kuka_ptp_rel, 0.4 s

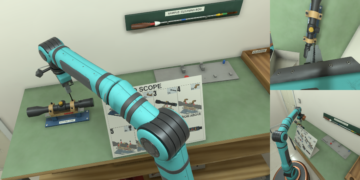R joints -39 12 78 0 90 104, 627 451 1030, 0 0 -100, 91 42 0, 4. Base. Camera -147 204 1757, 70 -6 -72, -15 -99 -7

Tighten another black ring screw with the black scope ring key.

PTP_REL {A1 -0.06, A2 0.01, A3 -0.64, A4 -0.17, A5 0.53, A6 24.69}
GRIP(4.4)
